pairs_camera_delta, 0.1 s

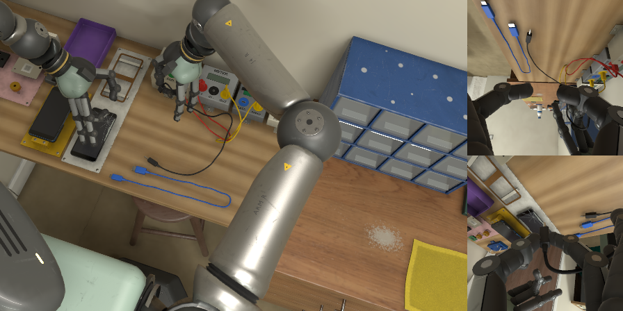R -163 -163 1071, -50 36 78, 61 79 3, 5, tips 0 -13 143, 23 78 145, 0 10 146, -23 79 145. L -282 -113 1058, 51 50 70, 35 -87 36, 24, tips 0 22 129, 23 -99 132, 0 -20 131, -23 -102 129. Base. Camera 1126, 9 -37 -92

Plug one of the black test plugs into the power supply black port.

R: position x=-5 y=-31 z=+12 rotation rx=-5.3 ry=+7.9 rz=+11.5 grip=-5 thumb thumb_x=+0 thumb_y=+26 thumb_z=-15 index index_x=+0 index_y=+0 index_z=+0 middle middle_x=+0 middle_y=-41 middle_z=-30 ring ring_x=+0 ring_y=+0 ring_z=+0 | L: position x=-31 y=+4 z=+6 rotation rx=+4.8 ry=-12.8 rz=+6.7 grip=+1 thumb thumb_x=+0 thumb_y=+0 thumb_z=-1 index index_x=+0 index_y=-4 index_z=-4 middle middle_x=+0 middle_y=+0 middle_z=+0 ring ring_x=+0 ring_y=+1 ring_z=+1 | base forward=+0 left=+0 turn_left=+0.0
